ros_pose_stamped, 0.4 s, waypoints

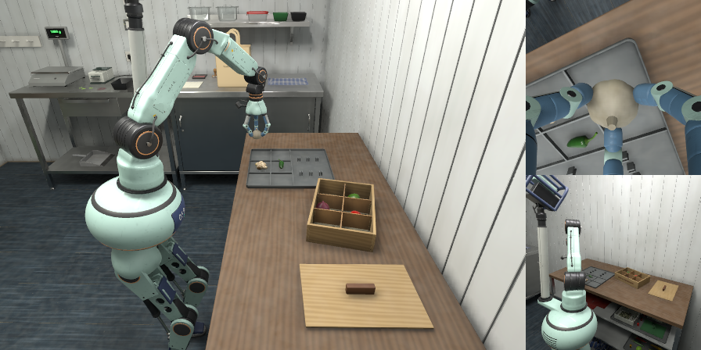R 358 394 116, 0 -1 -100, 83 56 0, 41, tips 0 -29 147, 24 14 146, -25 14 146. Base. Camera 405 -997 673, -1 87 -49, 100 1 -1
pose: {position: {x: 0.3575, y: 0.3936, z: 0.1161}, orientation: {x: 0.467, y: 0.885, z: -0.004, w: 0.002}}
gripper: {position: 0.0407}
thumb: {thumb_x: 0.0000, thumb_y: -0.0287, thumb_z: 0.1465}
index: {index_x: 0.0239, index_y: 0.0143, index_z: 0.1464}
middle: {middle_x: -0.0248, middle_y: 0.0142, middle_z: 0.1460}
base: {forward: 0.0000, left: 0.0000, turn_left: 0.000}

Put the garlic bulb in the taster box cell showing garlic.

pose: {position: {x: 0.3580, y: 0.3924, z: 0.1177}, orientation: {x: 0.467, y: 0.884, z: -0.003, w: 0.001}}
gripper: {position: 0.0262}
thumb: {thumb_x: 0.0000, thumb_y: -0.0222, thumb_z: 0.1449}
index: {index_x: 0.0159, index_y: 0.0088, index_z: 0.1433}
middle: {middle_x: -0.0176, middle_y: 0.0099, middle_z: 0.1436}
base: {forward: -0.0019, left: -0.0427, turn_left: 0.000}
